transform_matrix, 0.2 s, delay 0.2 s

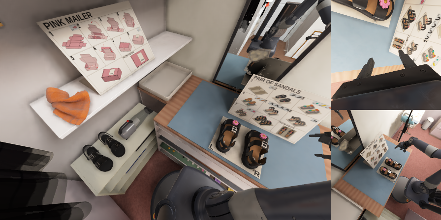R 524 -263 218, 44 0 -90, 77 52 38, 72. Base. Camera 1 195 708, 48 34 -80, 58 -82 0
matrix: -0.462 0.768 0.444 0.524 0.856 0.516 -0.001 -0.263 -0.230 0.380 -0.896 0.218; gripper: 0.072
base: 0.000 0.000 0.000

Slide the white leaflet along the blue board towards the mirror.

matrix: -0.203 0.802 0.562 0.631 0.967 0.253 -0.011 -0.320 -0.151 0.542 -0.827 0.207
